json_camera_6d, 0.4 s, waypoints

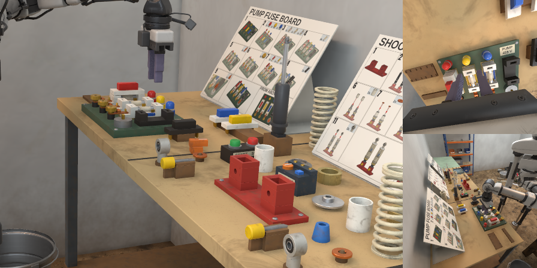R -116 -146 1691, -6 96 28, 42 28 -87, 31. Base. Camera 1208, 6 -96 -28
{"arm": {"position": [-0.116, -0.146, 1.691], "rotation": [0.907, -0.068, 0.415, 0.417, 0.278, -0.865], "gripper": 0.031}, "base": [0.000, 0.000, 0.000]}

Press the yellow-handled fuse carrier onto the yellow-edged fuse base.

{"arm": {"position": [0.026, -0.101, 1.620], "rotation": [0.912, -0.067, 0.404, 0.406, 0.275, -0.872], "gripper": 0.031}, "base": [0.000, 0.000, 0.000]}
